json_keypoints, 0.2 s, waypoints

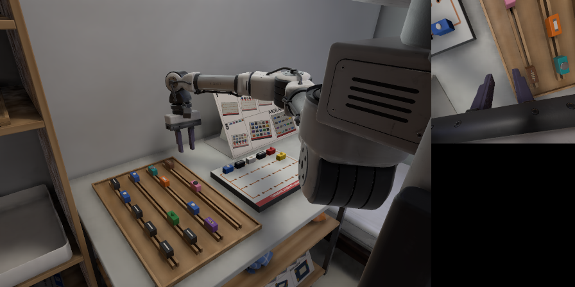R 798 -85 92, -20 2 -98, 11 99 0, 32. Base. Camera 96 345 522, 70 -56 -45, -61 -79 2
{"arm": {"points": [822.1, -88.3, 209.9, 795.1, -111.2, 92.3, 801.0, -59.7, 92.4]}, "base": [0.0, 0.0, 0.000]}

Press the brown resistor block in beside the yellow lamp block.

{"arm": {"points": [844.2, -45.7, 199.9, 820.0, -71.5, 82.3, 820.0, -19.7, 82.4]}, "base": [-0.2, -0.2, 0.000]}
